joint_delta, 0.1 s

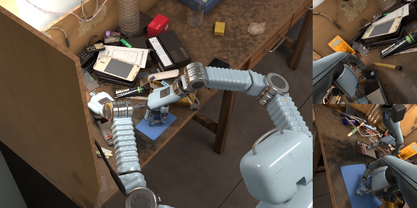R joints 101 63 -45 93 83 -78 13, 703 -88 779, -17 -14 -97, 76 61 -22, 0, tips 23 77 127, 24 92 125, 5 62 78, -10 58 73, -21 58 67. L joints 112 38 -47 56 58 -70 23, 858 20 784, -7 1 -100, -96 29 7, 108, tips 13 -20 126, 25 -155 128, 6 -155 127, -9 -63 72, -21 -61 62. Torso joints 70. Camera 79 683 2145, 39 -47 -79, -77 -64 0

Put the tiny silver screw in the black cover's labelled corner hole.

Rt500500500i500500500m500499501r500500501l501500500 L495507501518499494509500t500501500i500500500m500500500r500500500l501500500
